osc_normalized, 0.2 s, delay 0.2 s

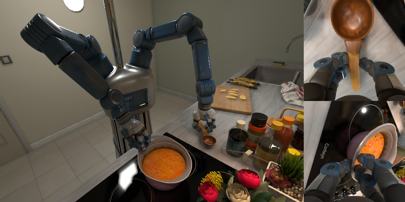R 526 -125 101, 45 26 -85, 63 58 51, 2, tips 0 -13 116, 15 15 117, -15 9 120. L 533 216 41, 5 0 -100, -46 -89 -3, 17, tips 0 20 115, 15 -19 117, -15 -20 117. Camera 974 -283 547, -79 40 -47, 48 87 -8

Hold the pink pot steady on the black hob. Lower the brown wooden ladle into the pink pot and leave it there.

[0.000, 0.000, 0.000, 0.000, 0.000, 0.000, 1.00, 0.000, 0.000, 0.000, 0.000, 0.000, 0.000, 0.000, 0.000, 0.000, 0.037, -0.120, 0.244, 0.019, -0.045, -0.145, 0.95, 0.000, 0.000, 0.000, 0.000, 0.000, 0.000, 0.000, 0.000, 0.000]
